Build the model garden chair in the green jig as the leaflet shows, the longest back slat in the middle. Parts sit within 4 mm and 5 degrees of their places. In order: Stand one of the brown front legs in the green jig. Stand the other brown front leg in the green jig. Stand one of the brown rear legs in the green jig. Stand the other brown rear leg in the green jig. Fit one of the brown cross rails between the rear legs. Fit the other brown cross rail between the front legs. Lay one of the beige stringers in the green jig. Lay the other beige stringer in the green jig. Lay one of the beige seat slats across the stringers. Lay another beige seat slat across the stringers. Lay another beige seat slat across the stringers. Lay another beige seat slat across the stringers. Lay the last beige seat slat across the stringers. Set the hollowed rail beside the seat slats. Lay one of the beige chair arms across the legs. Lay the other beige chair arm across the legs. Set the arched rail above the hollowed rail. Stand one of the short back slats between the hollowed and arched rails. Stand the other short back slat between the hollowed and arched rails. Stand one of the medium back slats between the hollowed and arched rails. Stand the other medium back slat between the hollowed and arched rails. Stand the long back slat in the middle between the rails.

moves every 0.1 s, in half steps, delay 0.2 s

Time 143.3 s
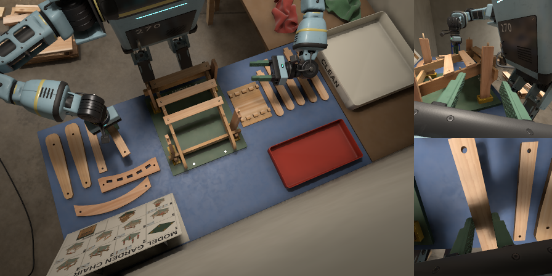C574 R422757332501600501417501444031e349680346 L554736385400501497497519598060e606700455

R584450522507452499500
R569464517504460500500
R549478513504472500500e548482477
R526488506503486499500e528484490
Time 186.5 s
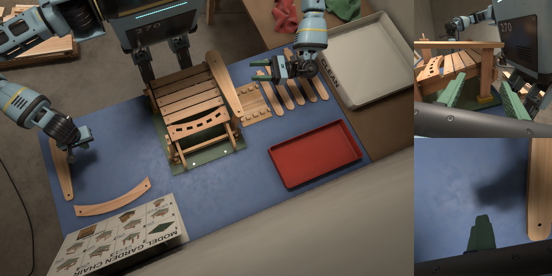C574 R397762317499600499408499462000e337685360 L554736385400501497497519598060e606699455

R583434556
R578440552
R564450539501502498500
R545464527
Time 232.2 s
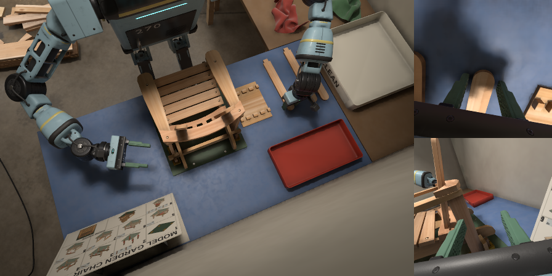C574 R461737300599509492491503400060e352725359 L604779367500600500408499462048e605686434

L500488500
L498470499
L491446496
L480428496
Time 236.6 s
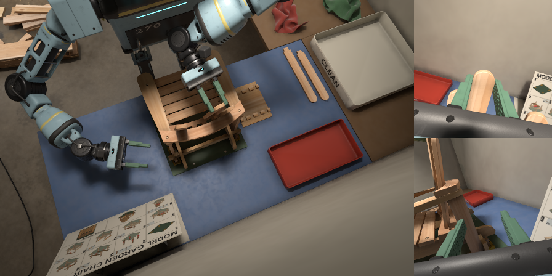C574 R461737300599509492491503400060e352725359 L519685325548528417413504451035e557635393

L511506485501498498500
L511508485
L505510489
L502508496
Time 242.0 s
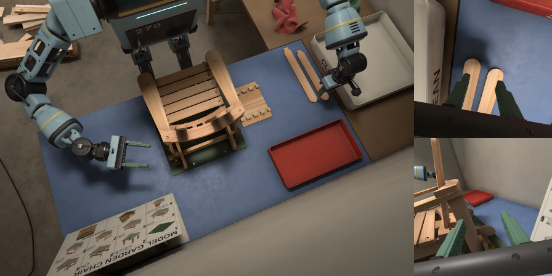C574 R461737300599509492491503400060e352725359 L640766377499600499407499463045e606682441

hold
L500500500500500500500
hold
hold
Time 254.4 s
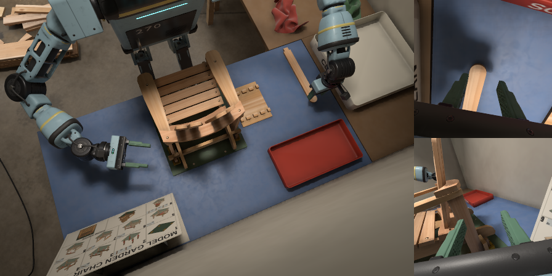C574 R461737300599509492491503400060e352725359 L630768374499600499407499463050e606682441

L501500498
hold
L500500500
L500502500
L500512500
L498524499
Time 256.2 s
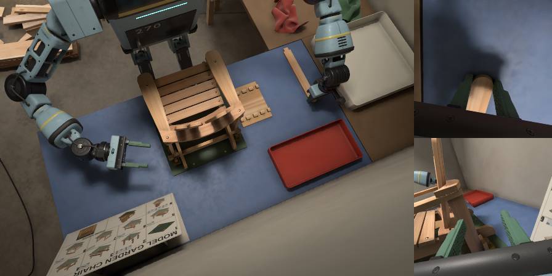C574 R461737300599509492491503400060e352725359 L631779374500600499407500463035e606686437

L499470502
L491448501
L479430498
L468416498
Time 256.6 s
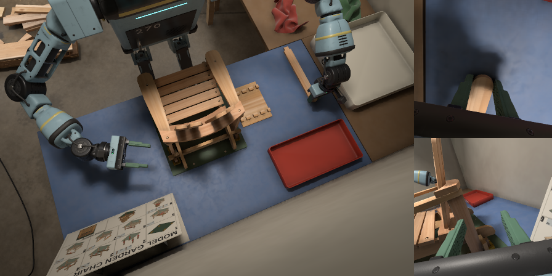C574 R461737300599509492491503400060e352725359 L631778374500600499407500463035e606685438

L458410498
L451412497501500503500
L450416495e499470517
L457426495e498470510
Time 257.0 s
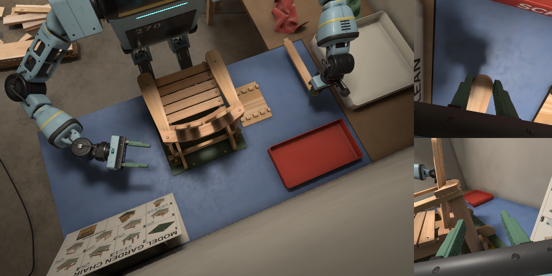C574 R461737300599509492491503400060e352725359 L626761374501600499407500463035e607679445

L467444495
L479468498
L492488499
hold
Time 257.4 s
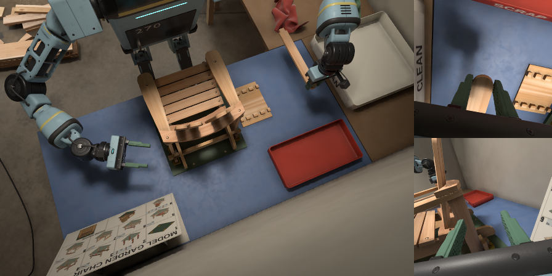C574 R460736300599508492491503400060e352725359 L615742373500600499407500463035e607673449

hold
hold
L486482498
L469458496
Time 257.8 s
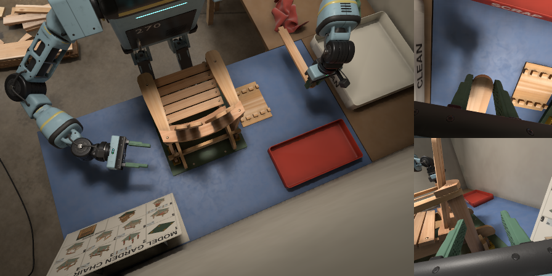C574 R461737300599509492491503400060e352725359 L614741373499600499407499463035e607673449

L454434492
L442420489500500500500
L436412487
L433410483e491460481
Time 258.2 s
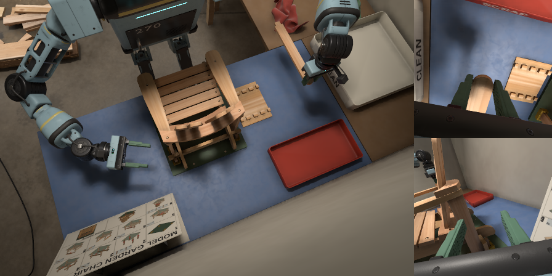C574 R461737300599509492491503400060e352725359 L606730372500600499407499463035e606671449

L432412481e487452473
L430414480
L427414477498500499500
L426420474493500497500
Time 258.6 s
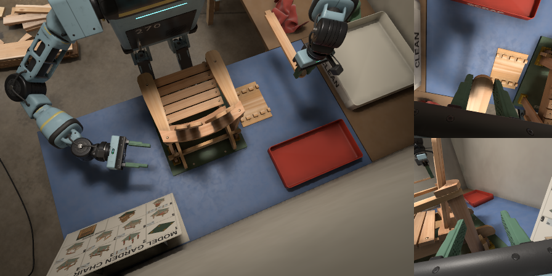C574 R461736300599508492491503400060e352725359 L591710368500600499407500463035e604662445

L427420468481500492500
L425422461471500490500
L425426456464500487500
L424428454461500484500e479466476
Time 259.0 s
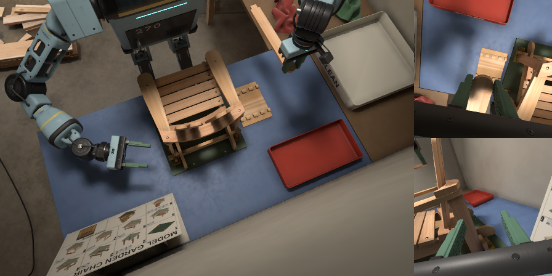C574 R461737300599509492491503400060e352725359 L577695363503600492407500463035e600653439

L421430450461502484500e480476464
L418432447461502484500e474474457
L418438447459500483500
L414440445459500483500e462470445
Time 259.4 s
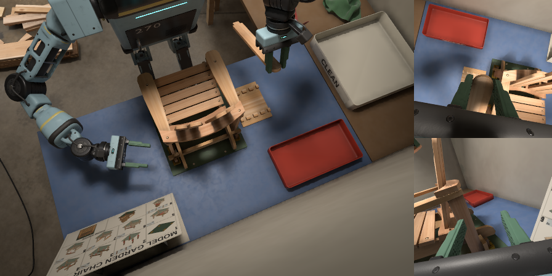C574 R461737300599509492491503400060e352725359 L558676352515591461407500463035e596646433

L411442442459500483500e456470439
L412454440461500484500e446464441
L408462439459500483500e437462442
L406474440459502483500e430468439
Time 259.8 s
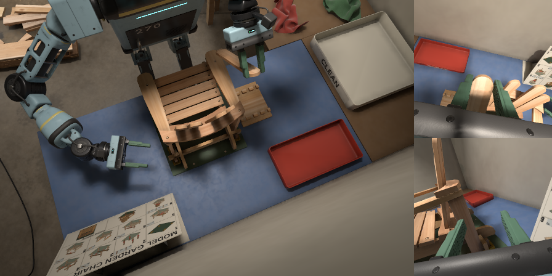C574 R461737300599509492491503400060e352725359 L539664339526572436407500463035e587638421

L409500443459502483500e427478435
L415528448461500484500e425492430
L438558455467500486500e437512431
L461578464474500489500e454528438
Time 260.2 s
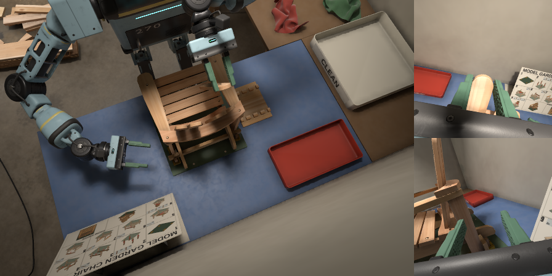C574 R461736300599509492491503400060e352725359 L518661327534545417407500463035e571631408

L485570474483500493500e473530454
L499552480493500497500e488526471
L503526488
hold
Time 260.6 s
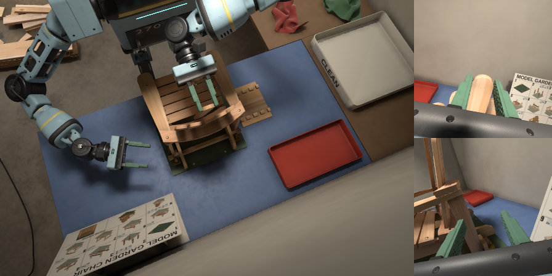C574 R461737300599509492491503400060e352725359 L511676319537528411407500462035e560636394

hold
hold
L506504490
L510508480
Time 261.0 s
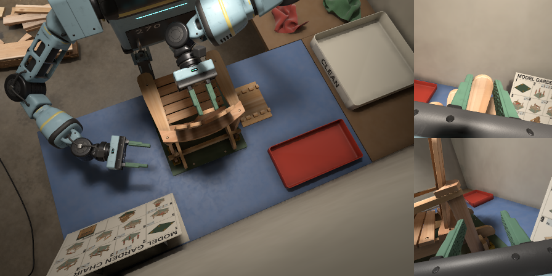C574 R461737300599509492491503400060e352725359 L511678318536528411407500462035e560638393

L509510482
L505510489
L501510498
L499512502
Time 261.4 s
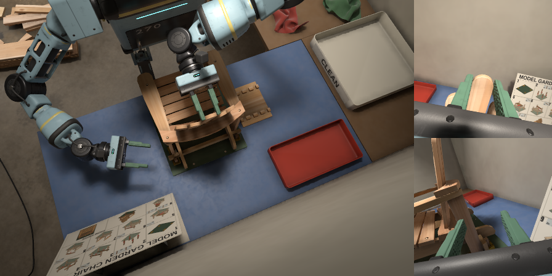C574 R461737300599509492491503400060e352725359 L513679315537528411407500462035e560639392

L498512504
L497512503
hold
L499512502
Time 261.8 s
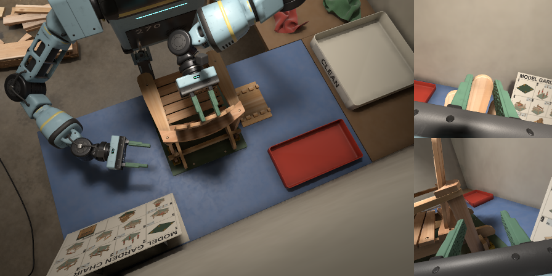C574 R461737300599509492491503400060e352725359 L513681315537527411407500462035e560641391

hold
hold
L502502501
L503494499
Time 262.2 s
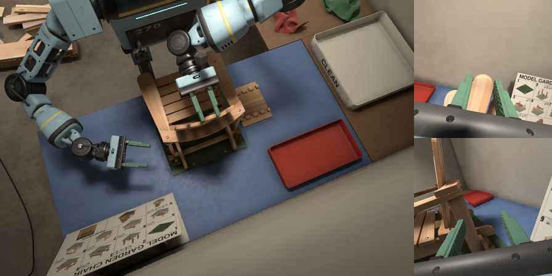C574 R461737300599509492491503400060e352725359 L512681315537526411407500462035e560641391

L498488504
L495482511
L493486517e497486507
L494490515e495486507
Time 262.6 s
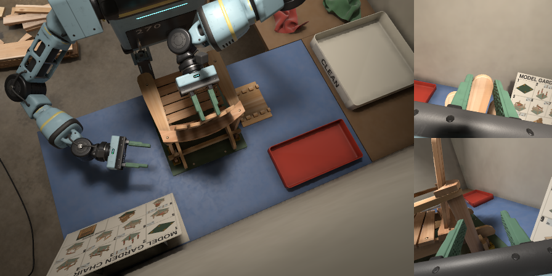C574 R461737300599509492491503400060e352725359 L512680316536528411407500462035e560640391

L496494509
hold
hold
hold
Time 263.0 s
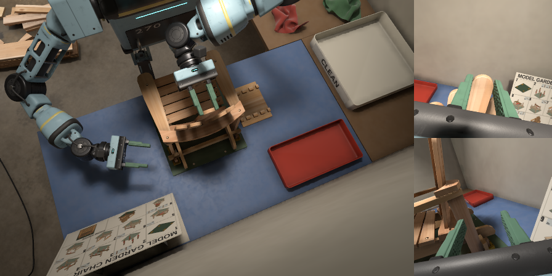C574 R461737300599509492491503400060e352725359 L511678318536528411407500462035e560638393

L501504492
L504508484
L505508483
L504508484
L502510490
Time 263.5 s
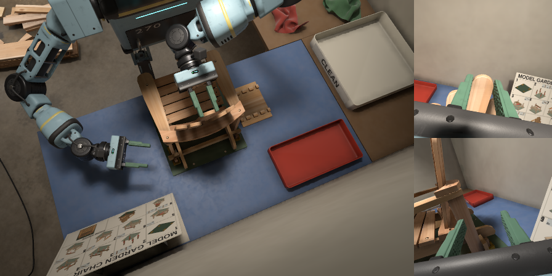C574 R461737300599509492491503400060e352725359 L512679317536528411407500462035e560639392

L500510494
hold
hold
hold
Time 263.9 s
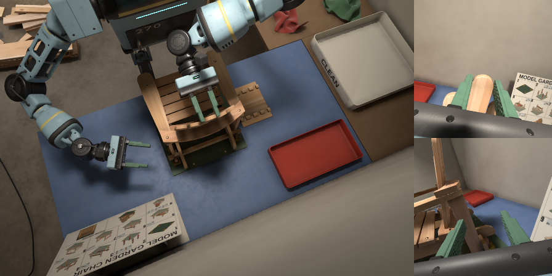C574 R461737300599509492491503400060e352725359 L512680314536528411407500462035e560640391

L502504501
L501508503
L498510504
L498508504
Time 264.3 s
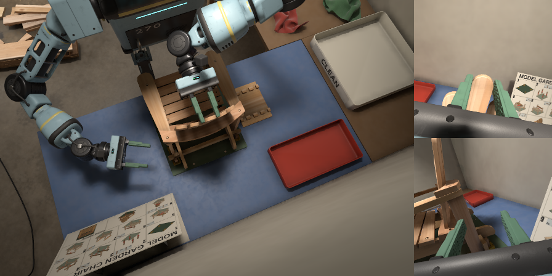C574 R461737300599509492491503400060e352725359 L512681314536528411407500462035e560641391

hold
L500502500
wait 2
L499506502
L498510504
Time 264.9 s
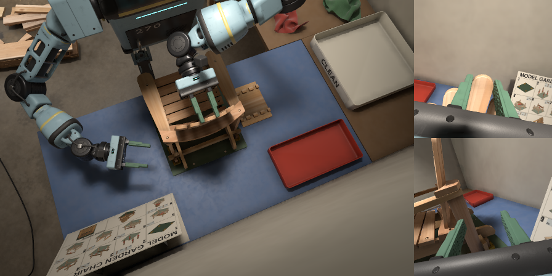C574 R461737300599509492491503400060e352725359 L512683315536528411407500462035e560641390

L498512504
L499510502
L499506502
L500502500499500502514
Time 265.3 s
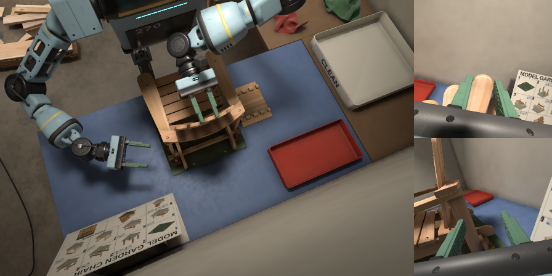C574 R461737300599509492491503400060e352725359 L512684315536528411407500462035e560642390

L500502500499500502511
L500500500500500500500
Le495492502
hold
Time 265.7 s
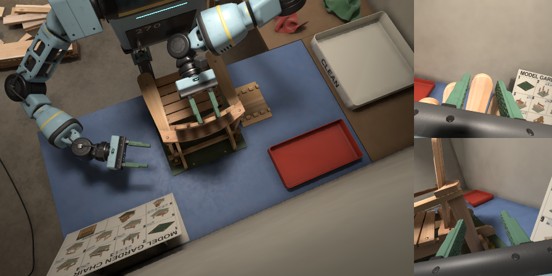C574 R461737300599509492491503400060e352725359 L512685315536528411407499462046e560643389

hold
L500502500
hold
hold
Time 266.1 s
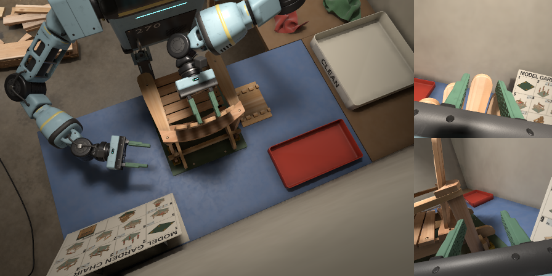C574 R461737300599509492491503400060e352725359 L512685315536528411407500462046e559642390

R482504506501498498500 L498482506
R465508512502498494500 L497464512
R460510514502500494500 L501452518503498499500
R464510513502500494500 L513452521509494499500
R480504507 L544464518520484499500
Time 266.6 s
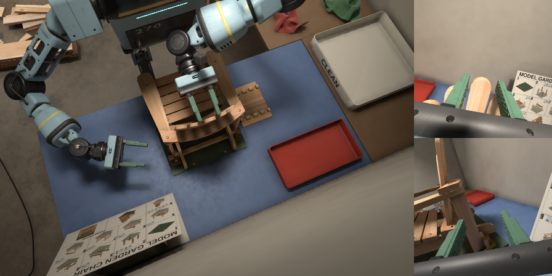C574 R458737301599508493492503400060e350725361 L512683316536528411407500462046e560640391

L577478517531476498514e520478534
L597492516542470498500e524484531
L605502517546468499500e527496524
R500500500 L603506518544470499500e523500518
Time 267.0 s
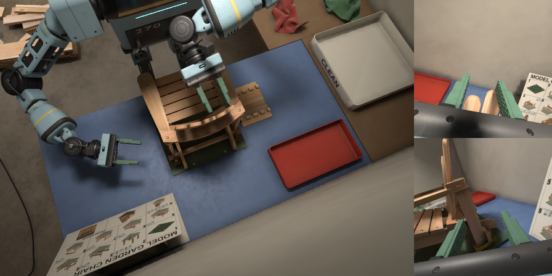C574 R452739303600505493492505400060e348725365 L521674321546539420412507453051e563635397

L593508521541474500500e517504511
L573502517528482501500e516502513
L551500512515490500500
L525498508
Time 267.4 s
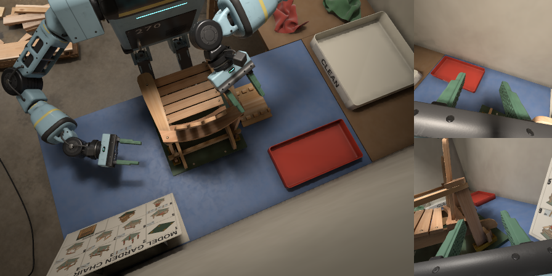C574 R452739303600505493492505400060e348725365 L543674325561561449424526440060e569635402

hold
L500500500
hold
hold
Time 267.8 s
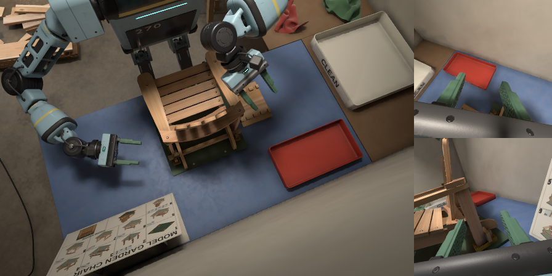C574 R452739303600505493492505400060e348725365 L550674326563565456427530439060e571635404

hold
hold
hold
hold
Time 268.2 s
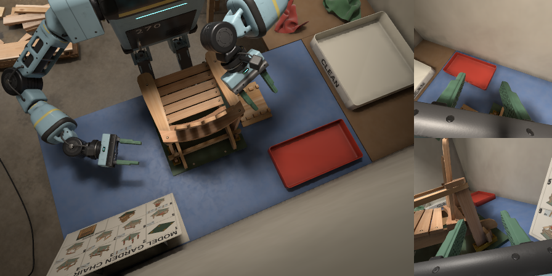C574 R452739303600505493492505400060e348725365 L550674326563564456427530439060e571635404

hold
hold
hold
hold
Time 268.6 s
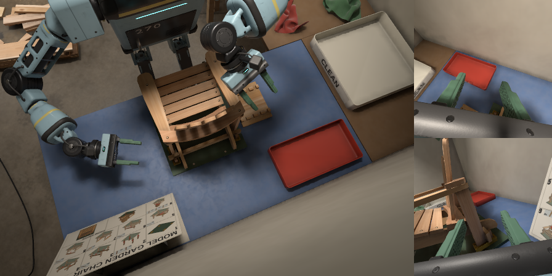C574 R452739303600505493492505400060e348725365 L550674326563564456427530439060e571635404

done
